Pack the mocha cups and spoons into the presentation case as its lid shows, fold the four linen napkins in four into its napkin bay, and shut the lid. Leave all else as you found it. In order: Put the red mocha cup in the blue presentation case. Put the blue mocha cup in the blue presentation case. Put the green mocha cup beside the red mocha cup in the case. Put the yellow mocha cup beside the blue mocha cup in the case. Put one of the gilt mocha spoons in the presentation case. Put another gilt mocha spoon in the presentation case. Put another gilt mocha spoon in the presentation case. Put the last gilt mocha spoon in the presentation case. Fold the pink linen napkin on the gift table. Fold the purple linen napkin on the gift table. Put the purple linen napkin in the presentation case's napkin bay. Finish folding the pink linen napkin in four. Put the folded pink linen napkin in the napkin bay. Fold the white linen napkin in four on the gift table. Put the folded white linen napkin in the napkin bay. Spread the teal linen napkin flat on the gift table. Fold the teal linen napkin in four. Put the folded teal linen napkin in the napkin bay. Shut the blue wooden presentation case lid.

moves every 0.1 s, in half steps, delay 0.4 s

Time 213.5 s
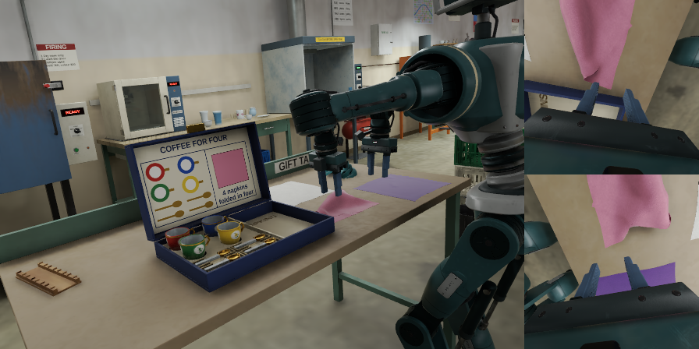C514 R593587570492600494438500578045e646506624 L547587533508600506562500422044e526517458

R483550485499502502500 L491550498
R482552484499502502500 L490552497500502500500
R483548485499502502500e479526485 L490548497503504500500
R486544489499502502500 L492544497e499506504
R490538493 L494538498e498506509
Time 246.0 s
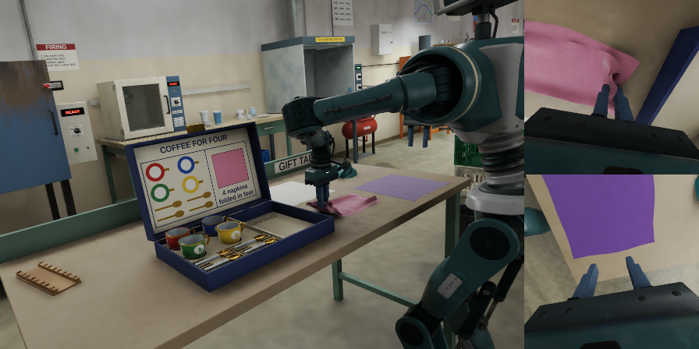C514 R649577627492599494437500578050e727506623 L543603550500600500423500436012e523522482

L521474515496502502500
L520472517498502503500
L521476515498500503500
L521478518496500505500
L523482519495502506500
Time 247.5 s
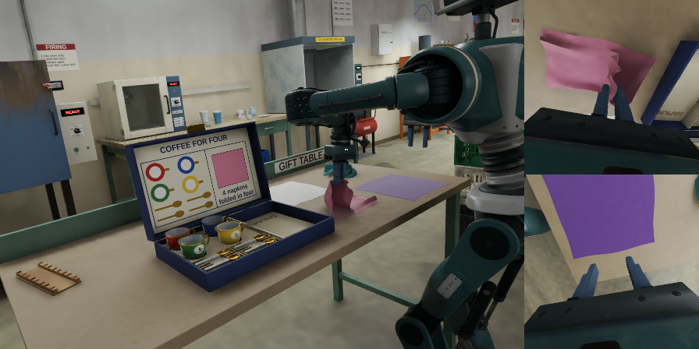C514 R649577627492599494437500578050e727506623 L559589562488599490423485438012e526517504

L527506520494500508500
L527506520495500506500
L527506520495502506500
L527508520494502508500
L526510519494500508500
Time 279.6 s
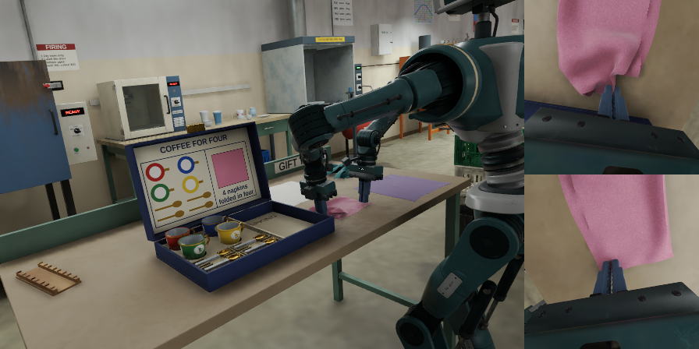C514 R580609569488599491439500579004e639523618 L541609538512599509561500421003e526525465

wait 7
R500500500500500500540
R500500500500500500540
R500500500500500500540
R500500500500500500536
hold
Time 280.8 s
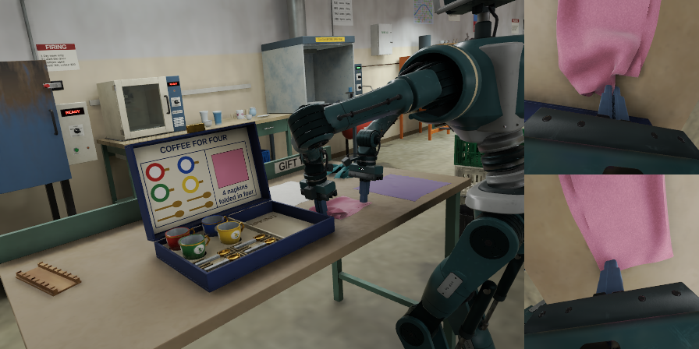C514 R580609569488599491439500579000e639523618 L541609538512599509561500421002e526525465

hold
hold
hold
hold
R500502500
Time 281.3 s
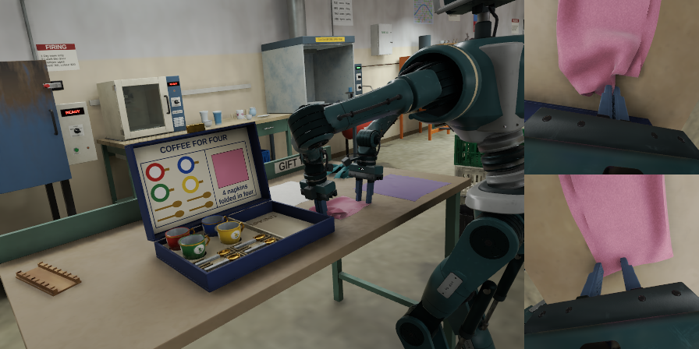C514 R580609569488599491439500579036e639523618 L541609538512599509561500421002e526525465

R500504500
hold
hold
hold
R498498503
R494492508
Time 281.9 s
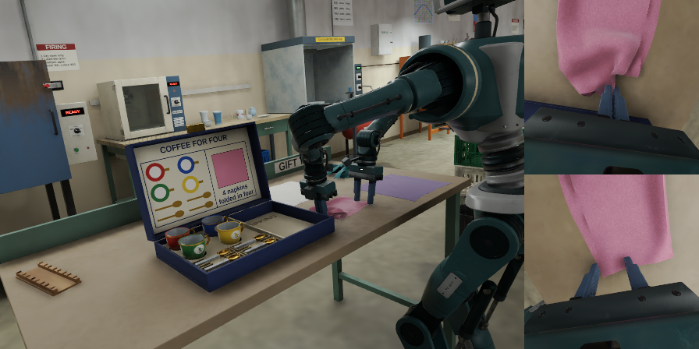C514 R580610569488599491439500579045e639523618 L541609538512599509561500421002e526525465

R490492513
R490498513
R494506508
R499510502
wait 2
R500504500
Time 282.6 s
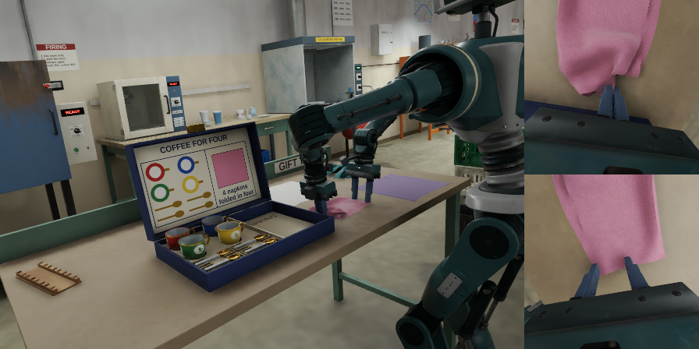C514 R578609571488599491439500579045e639522618 L541609538512599509561500421002e526525465

hold
hold
R500504500500500500490
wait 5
R500504500500500500497
hold
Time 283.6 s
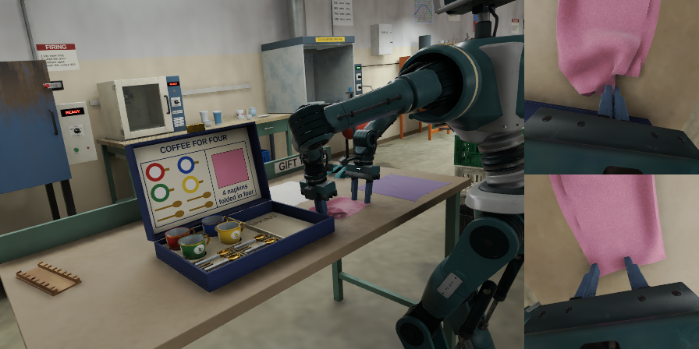C514 R578610571489599490439501579045e639523618 L541609538512599509561500421002e526525465

hold
R500504500502500501490
hold
hold
hold
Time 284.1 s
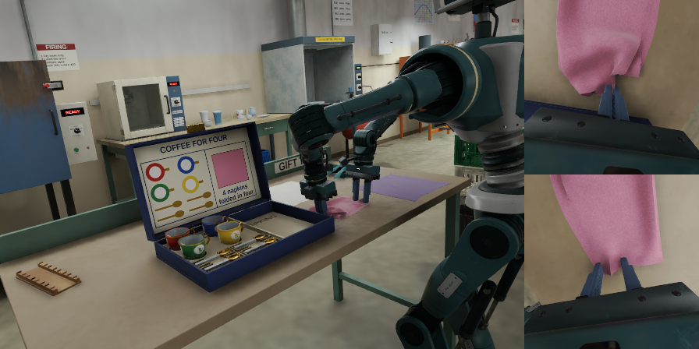C514 R578610571489599490439501579033e639523618 L541609538512599509561500421002e526525465

R502504501500500500490
hold
R502504501500500500497
hold
R500504500500500500494
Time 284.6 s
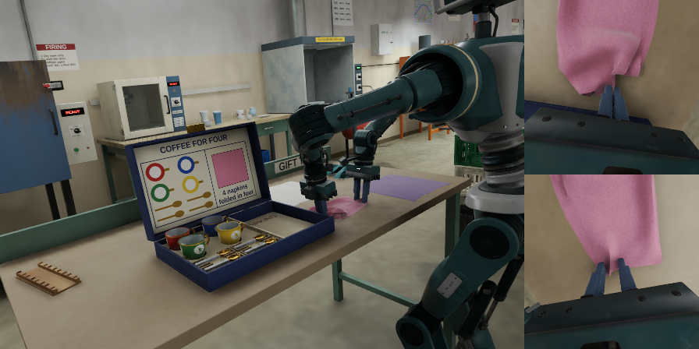C514 R578610571488599491439500579018e639523618 L541609538512599509561500421002e526525465

R500504500500500500494
hold
hold
hold
hold
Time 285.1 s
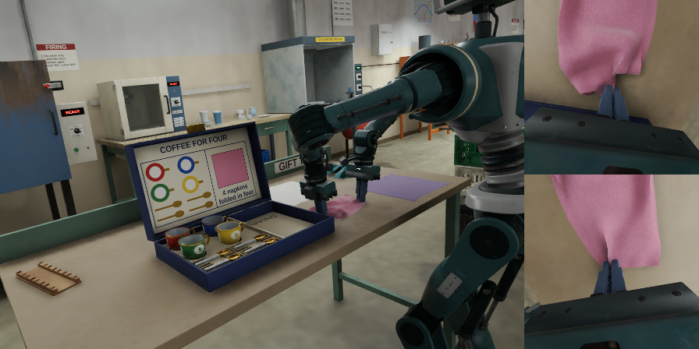C514 R578610571488599491439500579002e639523618 L541609538512599509561500421002e526525465

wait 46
R502496501 L500494500
R503486502 L502486501
R503472502 L503472502
R505458504 L503460502
R506450505 L503452502e496476495
R508448506 L505450504
R509450504 L506450505
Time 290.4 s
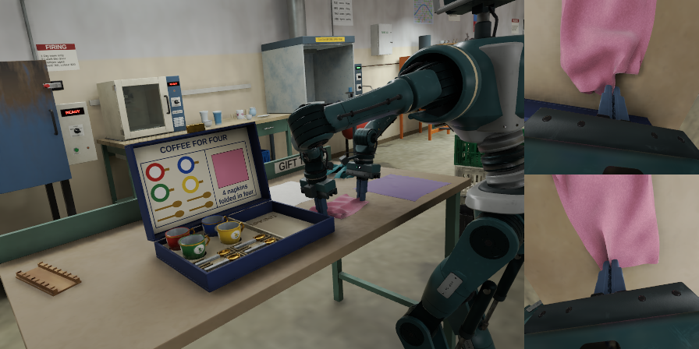C514 R579608572488599491439500579002e639522618 L541607539512599509561500421002e526525464

R508450506 L506448505
R508450506e510464510 L509450504
R508450506 L508450506
R508450506 L508452506
R508454506 L506454505
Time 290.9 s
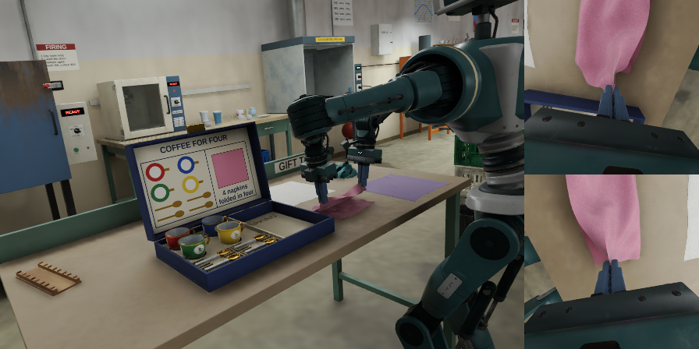C514 R581595573488599491439500579002e643515621 L542595540512599509561500421002e525520463

R506466505 L505466504
R503480502 L503478502
R500490500 L502490501
R500496500
hold
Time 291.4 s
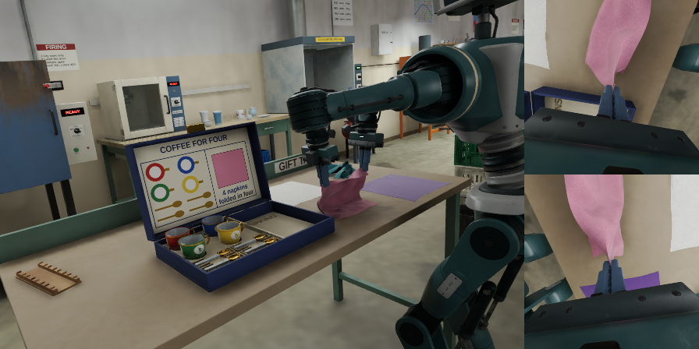C514 R583582575488599491439500579002e646507624 L544582541512599509561500421002e525516462

hold
hold
hold
hold
hold
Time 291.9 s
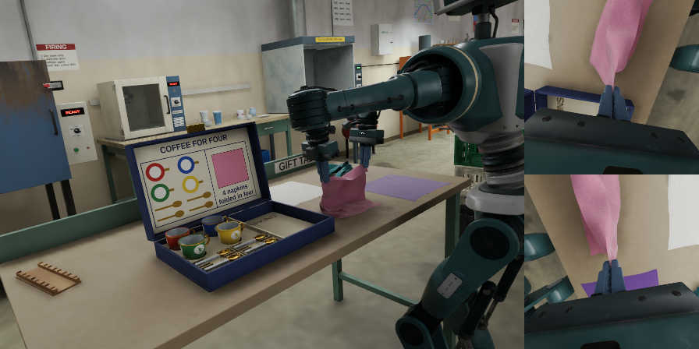C514 R583580575488599491439500579002e647505624 L544580541512599509561500421002e525516462

R503494500 L502494501
R503484500 L503484500
R506468499 L506468499
R508458499 L507456498
R510450500 L510450497
R510448500 L510448497
R511448498 L510448497
R512448497 L508448496
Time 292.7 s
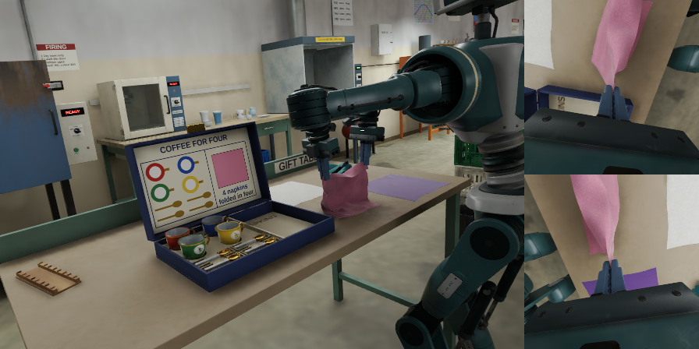C514 R584577575488599491439500579002e648504625 L545576541512599509561500421002e525515462

R514448495 L510450493
R516450492 L513450490
R517452487e511466496 L515450486
R518452486 L516452485e503480492
R519454484 L517454483
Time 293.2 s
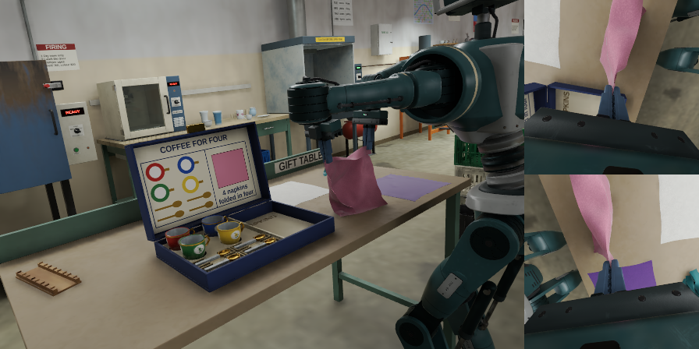C514 R586563575488599491439500579002e651497625 L547563540512599509561500421002e525511461

R518458486 L516458485
R513468490 L511470488
R508480493 L506480492
R502490497 L504490495
R501496498
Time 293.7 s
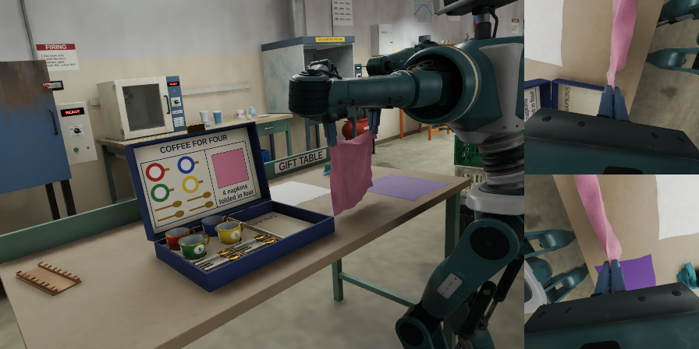C514 R591550571488599491439500579002e655488625 L551550537511599509562500421002e526507459

hold
hold
hold
hold
hold
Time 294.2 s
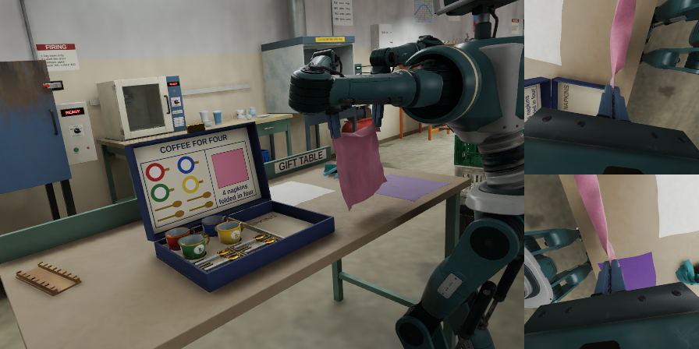C514 R593545570488599491439500579002e656486624 L553545535512599509562500421002e526505459

hold
R502504497 L502504497
R506508492 L506508492
R512516484 L512516484
R517522477 L517522477
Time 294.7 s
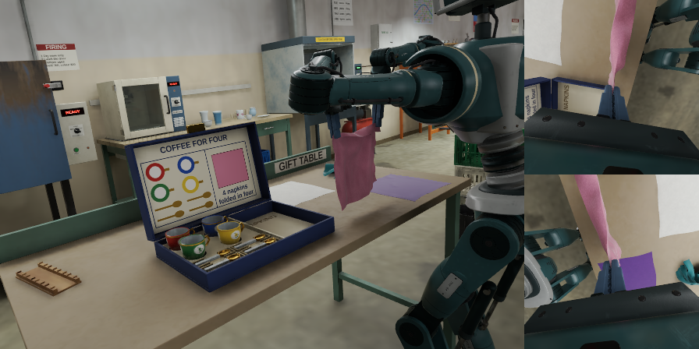C514 R593545570488599491439500579002e656486624 L553545535512599509562500421002e526505459

R518526476 L519526477
R516528482 L516526482
R508530493 L506530492
R496532505 L496534505
R489534514 L488534513
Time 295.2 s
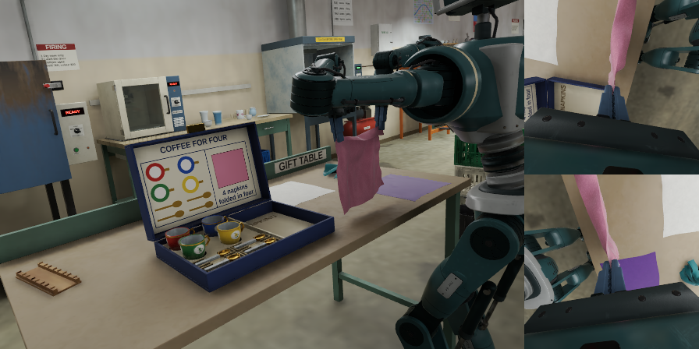C514 R595548567488599491439500579002e655487624 L555548532511599509562500421002e527507456

R485534521 L485534521
R482534524 L482532524
R481532526 L479532525
R480530527 L479530525
R480528527 L478528526
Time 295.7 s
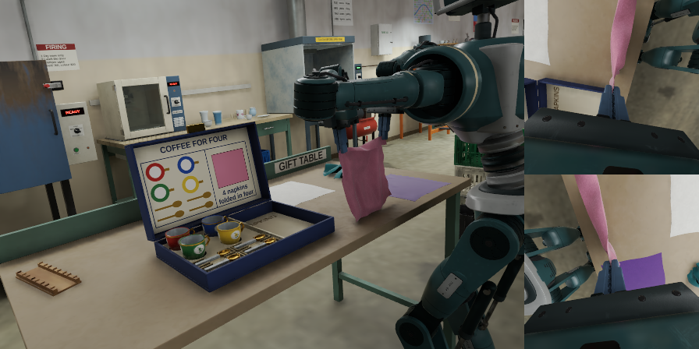C514 R596556566488599491439500579002e654490625 L556556531512599509561500421002e527509454

R478526526 L480526527
R477526528 L480526527e493504522
R480528527 L477528528e493500522
R480528527 L477528528
R479526529 L479526529
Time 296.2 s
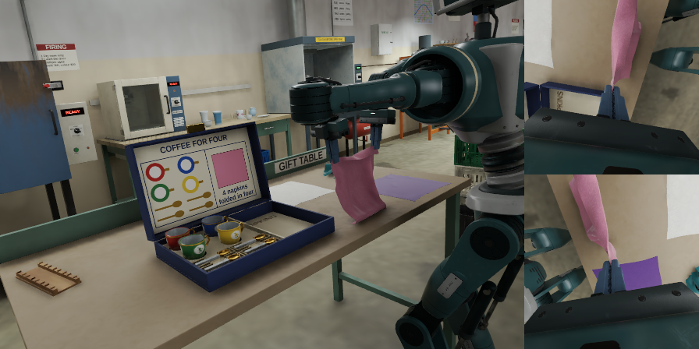C514 R591565572488599491439500579002e653496626 L551564537512599509561500421002e526512459

R479526529 L477526528
R479526529 L477526528
R477524528 L477524528
R476518529 L477518531
R475514531 L476514532
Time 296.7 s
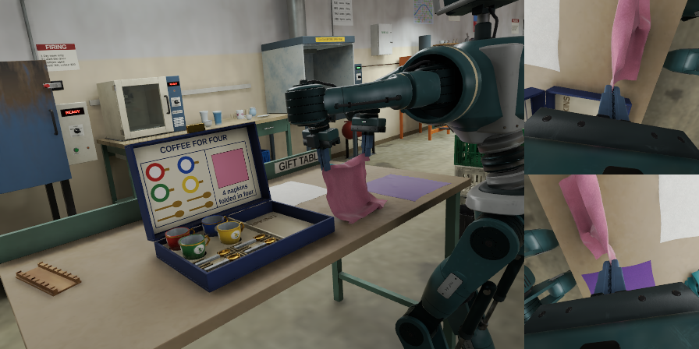C514 R585572580488599490439500579002e652501627 L545572545512599509561500421002e524513466

R475510534 L473508533
R474506535 L472504534
R475502534 L475502534
R476502529 L476504532
R481502523 L481504523
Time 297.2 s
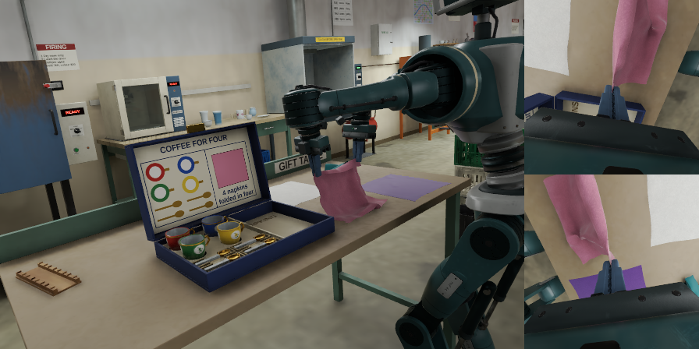C514 R579577587488599491439500579002e651506626 L539577552512599509561500421002e523515473

R488502516e495494496 L487502515
Re497492498
R498498503
hold
hold
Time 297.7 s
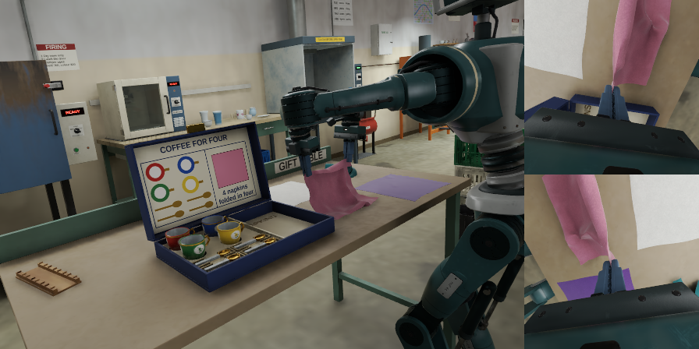C514 R572579596488599490439500579002e648507625 L532579561512599509561500421002e522517481

L500500500
hold
R500502500 L499502502
R498506503 L496504505
R493510510 L493510510
R488516516 L487516515e501502516
R486522519 L484522518e501504518
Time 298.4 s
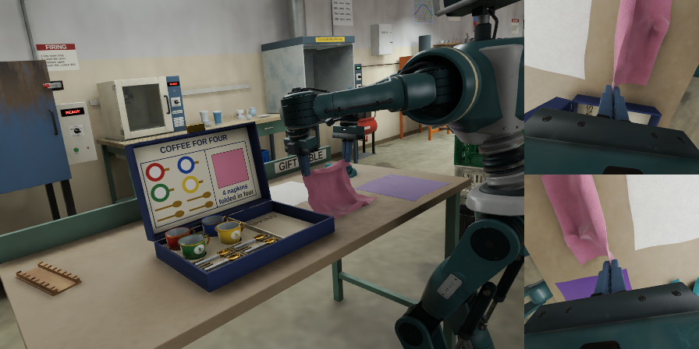C514 R572579597488599491439500579002e648507625 L532579561512599509561500421002e522517481

R487528520 L484526518e502508521
R490530517 L487530515e501508518
R494530511 L491530508e502510511
R499528502 L498528499502500501500
R510522490503500502500 L507522488503500502500
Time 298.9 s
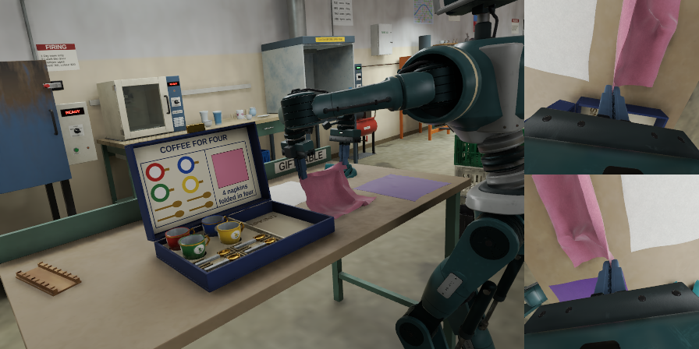C514 R570583600488599491439500579002e647509624 L529583565512599509561500421002e523518485

R516516482505500504500 L514516478505500504500
R519510477505500504500 L518510476505500504500
R518506479503502502500 L518508476503500502500
R515504483503500502500 L511506481500500503500
R510504490 L507504488502500501500
